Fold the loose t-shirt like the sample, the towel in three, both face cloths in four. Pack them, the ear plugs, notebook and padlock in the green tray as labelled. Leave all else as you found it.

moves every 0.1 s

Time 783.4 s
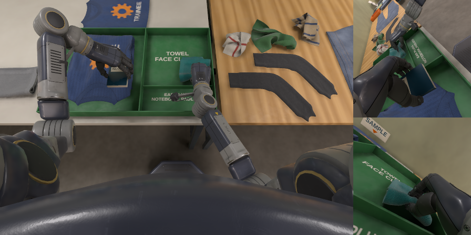C569 R523661364500583555501445583005t515531626i523550626m504551626r487547621l472549610e557629243 L448638347500600500400500501069t515495624i521411626m504411625r488411621l472415609e421615281 E500569

R501502494
R500501496
hold
hold
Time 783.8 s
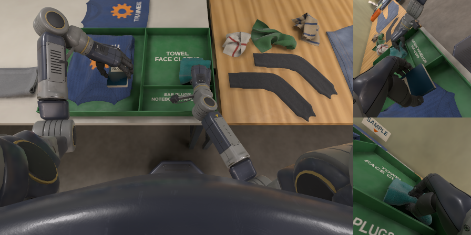C569 R523662362500584555501445584005t515531626i523550626m504551626r487547621l472549610e558629241 L448638347500600500400500501069t515495624i521411626m504411625r488411621l472415609e421615281 E500569

hold
R501496502499500500500
R501492504498500500500
R500489507497500500500
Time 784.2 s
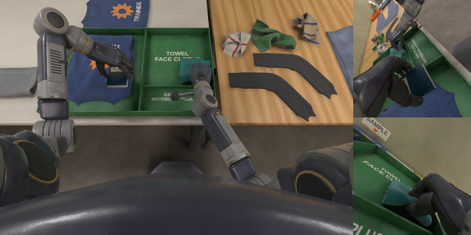C569 R523660364500585553501447585005t515531626i523550626m504551626r487547621l472549610e557629243 L448638347500600500400500501069t515495624i521411626m504411625r488411621l472415609e421615281 E500569

R500487508496500500500
R500485509495500500500
R500485510495500500500
R500486511494500500500
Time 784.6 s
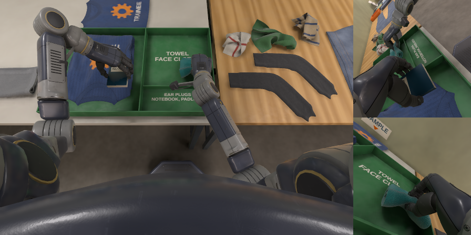C569 R523654368500589546501454589005t515531626i523550626m504550626r487547621l472549610e556629249 L448638347500600500400500501069t515495624i521411626m504411625r488411621l472415609e421615281 E500569

R500486511493500500500
R499486511492500500500
R499487512491500500500
R500488512491500500500
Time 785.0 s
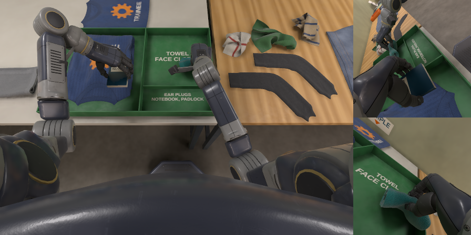C569 R523648373500594535501465594005t515531626i523550626m504550626r487547621l472549610e555628259 L448638347500600500400500501069t515495624i521411626m504411625r488411621l472415609e421615281 E500569

R500487512491500500500
R500487513491500500500
R500488513491500500500
R499488513491500500500
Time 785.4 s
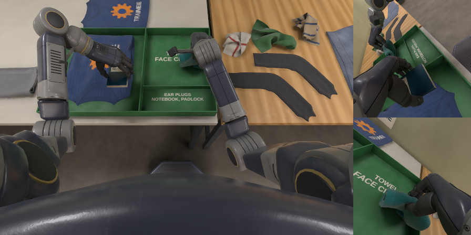C569 R522644379500598522501478598005t515530626i523550626m504550626r487547621l472549610e553625272 L448638347500600500400500501069t515495624i521411626m504411625r488411621l472415609e421615281 E500569

R499488513491500500500
R500488514490500500500
R500489514489500500500
R500489514489500500500
